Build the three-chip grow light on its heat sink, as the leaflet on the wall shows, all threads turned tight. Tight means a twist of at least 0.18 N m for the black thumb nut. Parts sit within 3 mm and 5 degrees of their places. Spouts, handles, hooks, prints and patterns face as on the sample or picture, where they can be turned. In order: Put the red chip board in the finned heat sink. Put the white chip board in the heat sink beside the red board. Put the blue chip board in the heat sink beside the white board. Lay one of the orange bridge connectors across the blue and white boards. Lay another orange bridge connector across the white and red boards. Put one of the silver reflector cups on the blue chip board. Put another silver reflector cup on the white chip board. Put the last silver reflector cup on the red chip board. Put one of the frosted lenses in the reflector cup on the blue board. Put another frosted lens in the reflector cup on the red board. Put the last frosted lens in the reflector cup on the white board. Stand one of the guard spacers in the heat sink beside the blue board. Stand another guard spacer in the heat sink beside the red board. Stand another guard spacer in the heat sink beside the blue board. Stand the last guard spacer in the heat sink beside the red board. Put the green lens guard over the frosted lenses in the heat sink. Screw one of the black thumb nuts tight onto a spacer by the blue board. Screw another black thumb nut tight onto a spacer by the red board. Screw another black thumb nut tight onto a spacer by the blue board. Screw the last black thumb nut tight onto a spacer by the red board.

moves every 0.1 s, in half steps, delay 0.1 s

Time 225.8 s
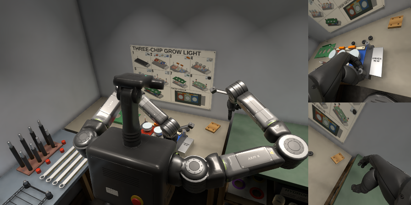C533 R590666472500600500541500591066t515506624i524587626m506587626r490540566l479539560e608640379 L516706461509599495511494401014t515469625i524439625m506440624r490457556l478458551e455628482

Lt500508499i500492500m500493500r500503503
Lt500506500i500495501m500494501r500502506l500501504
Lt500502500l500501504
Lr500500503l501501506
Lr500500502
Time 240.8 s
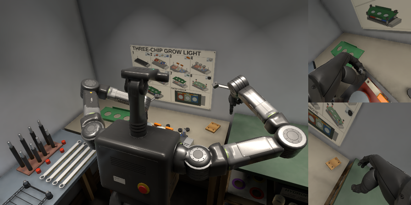C533 R595666483500600500541500591066t515506624i524587626m506587626r490540566l479539560e613640390 L472706524516598512559500419010t515468625i524443626m506442625r490457556l478458551e405634498

Lt500487496
L498500499t500494498i499504499m500502499
Lt500500501i499499500m500500501
Lt500501500i499498500m500499500
Lt500501500i499498500m500498500
Lt500502499i500498500m500497500
Lt500503500i500497500m500497500
Lt500508499i500490499m500492500r500501502l500501501
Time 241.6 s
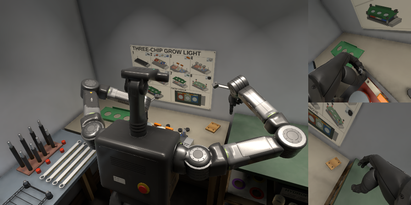C533 R595666483500600500541500591066t515506624i524587626m506587626r490540566l479539560e613640390 L472706524516598511559500420016t515471625i524440626m506439625r490457556l478458551e405634498

Lt500505500r500502506l500502505
Lr500501505l500501504
Li500498500r500501503l500501503
L498496499t500499500m501499500r500500502l500500502
Lr500500503
Ll501500502
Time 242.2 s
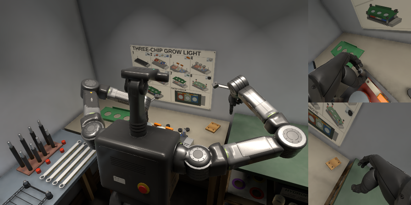C533 R595666483500600500541500591066t515506624i524587626m506587626r490540566l479539560e613640390 L472706524516598511559500419029t515476625i524431625m506432625r490459562l478460556e405634498

L499496497r500500502
L499486497r500500502l500500502
L498472499
L493450506498504499500t500494500i500504500m500505500r500501501l500501502
L484426515496510499500e463468480
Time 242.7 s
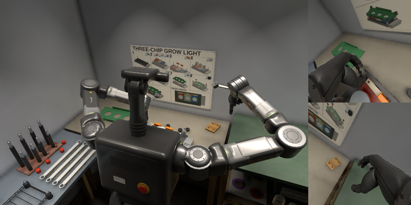C533 R595666483500600500541500591066t515506624i524587626m506587626r490540566l479539560e613640390 L472704524516598511559500420029t515475625i524431625m507431625r490459565l478460559e405633498

L469428531494520500500i500504500m500505500e443472471
L455454547489530500500i499500500m500501500e427494467
L444488560485536499500t500494498i499502499m500502499r500500499l501500499e427516467
L441512563485538499500t500499500i500499500m499500500r499500500e436524470
L442522566487538502500t500496499i500502500m500502500e449524475
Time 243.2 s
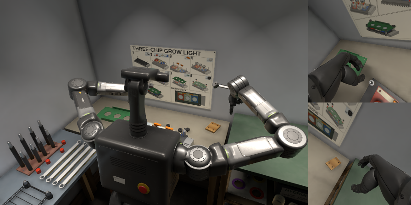C533 R595665483500600500541500591066t515506624i524587626m506587626r490540566l479539560e613640390 L464692532517599501543493410017t515469624i523435625m507437625r490460566l479461560e391630491

L445524563486538503500t500494498i500503499m500503499r500500498l500500498e464522483
L445524563486538503500t501491497i499505499m500505498r500500497l501500497e478522490
L446524561488538504500t500504501i500501501m500498501r500500501l500500501e489516496
L445522563488538504500r500500502l500500502
L446524561489540507500l500500502
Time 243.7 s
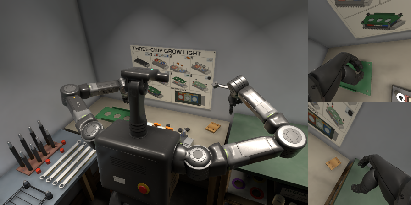C533 R595666483500600500541500591066t515506624i524587626m506587626r490540566l479539560e613640390 L450698548513598483513481403006t516461622i523439624m506440624r490460564l479461557e382635487

L446524561489540507500m500499500
L448524560488538509500
L448522562488538509500t500501500
L448524560490538511500
L447524557492538510500
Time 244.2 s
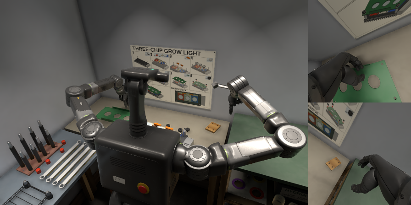C533 R595666484500600500541500591066t515506624i524587626m506587626r490540566l479539560e613640390 L437704563499595470482470406016t515469624i523438626m506437625r490460566l479461559e387640491

L453526553492536510500
L462524539495526509500
L482520519498514506500
L492512504
L498506499
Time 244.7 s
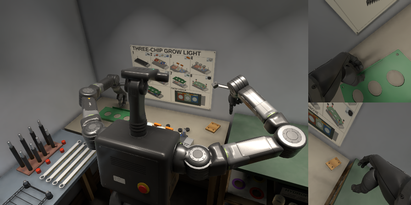C533 R595666484500600500541500591066t515506624i524587626m506587626r490540566l479539560e613640390 L426711575485593465462462415017t515469624i523438626m506437625r490460566l479461559e400646498

L498504499
hold
L501500498
hold
L499498497
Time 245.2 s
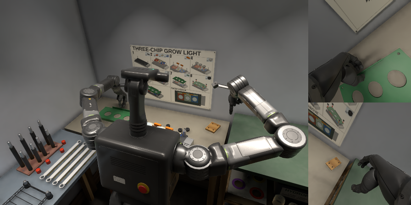C533 R595666484500600500541500591066t515506624i524587626m506587626r490540566l479539560e613640390 L426713575484593466462463415017t515469624i523438626m506437625r490460566l479461559e400647498

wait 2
L499512497
L499524497t500498500i500504500m500502500
L499534497t500496500i500506500m500505500
L499530497t500496500i500506500e509512503
L499520497501500498500t500496500i500506499m500505500e507506505
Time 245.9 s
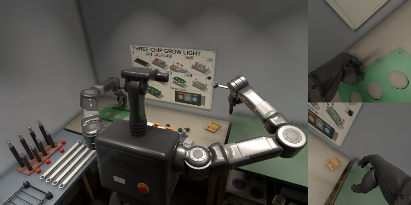C533 R595666483500600500541500591066t515506624i524587626m506587626r490540566l479539560e613640390 L426717575484593466462462415013t515468624i523441626m506439625r490460566l479461559e401649498

Lt500496500i500506500m500505500
Lt500496500i500501500m500505500
Lt500501500m500505500
Lt500497499i500503499m500501499
Lt501490497i499507498m499503498r500499498l500499499
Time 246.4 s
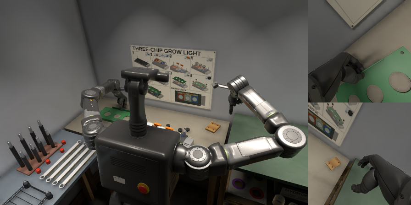C533 R595666483500600500541500591066t515506624i524587626m506587626r490540566l479539560e613640390 L426720575485593466462463415004t515465625i524446626m507446626r490460566l479461559e401650498

Lt501483494i498509497m499505497r500500497l501500497
Lt502482494i498509497m499506497l501500497
Lm500506497r500500497l501500497
L501496496r500500497l501500497
Li497509496
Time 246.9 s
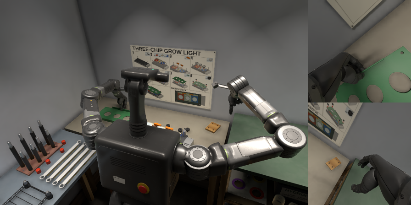C533 R595666483500600500541500591066t515506624i524587626m506587626r490540566l479539560e613640390 L426720575485593466462463415001t515463624i524447626m506447625r490460562l479461556e401650498

Lr500500497l500500498
hold
Lr500499497l500499498
hold
L501492498497500501500
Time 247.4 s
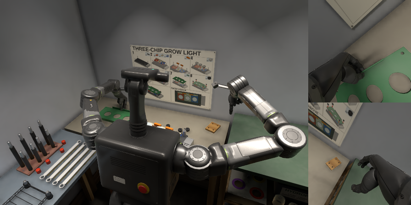C533 R595666483500600500541500591066t515506624i524587626m506587626r490540566l479539560e613640390 L426720575485593466462463415001t515463624i523448625m506447625r490460558l479461553e401650498

L501482498r499499499l500499499
L503472499495500502500
L501464498495500502500
L501464498492502504500r500498499l500499499
L501468498
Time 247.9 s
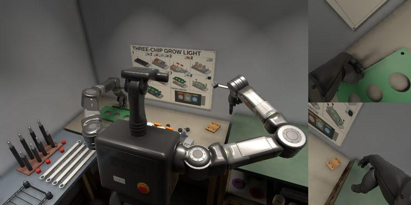C533 R595666484500600500541500591066t515506624i524587626m506587626r490540566l479539560e613640390 L426716575484592464462461416001t515464625i523448625m506447625r490459557l478459552e402648499

L501478498
L501486498497500501500
L499490497
L501490496
hold
